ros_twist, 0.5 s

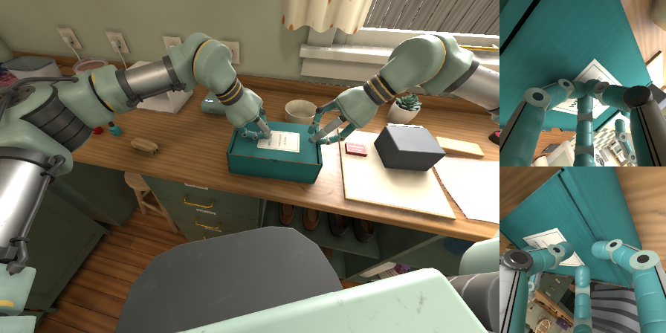R 443 -271 110, 20 53 -83, -96 -8 -28, 24, tips 0 -20 146, 17 10 147, -17 10 146. L 493 -139 97, 2 -52 -85, 82 -48 31, 0, tips 0 11 146, 5 -1 144, -8 -1 146. Base. Camera 101 -18 445, 63 -13 -77, -20 -98 0

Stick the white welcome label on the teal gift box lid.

right_twist: {linear: {x: 0.000, y: -0.001, z: -0.004}, angular: {x: 0.00, y: 0.00, z: 0.00}}
right_gripper: {position: 0.025}
right_thumb: {thumb_x: 0.000, thumb_y: 0.000, thumb_z: 0.000}
right_index: {index_x: 0.003, index_y: 0.002, index_z: 0.001}
right_middle: {middle_x: 0.000, middle_y: 0.000, middle_z: 0.000}
left_twist: {linear: {x: -0.042, y: -0.107, z: 0.001}, angular: {x: 0.00, y: 0.00, z: 0.02}}
left_gripper: {position: 0.000}
left_thumb: {thumb_x: 0.000, thumb_y: 0.000, thumb_z: 0.000}
left_index: {index_x: 0.000, index_y: 0.000, index_z: 0.000}
left_middle: {middle_x: 0.000, middle_y: 0.000, middle_z: 0.000}
cmd_vel: {linear: {x: 0.000, y: 0.000}, angular: {z: 0.000}}
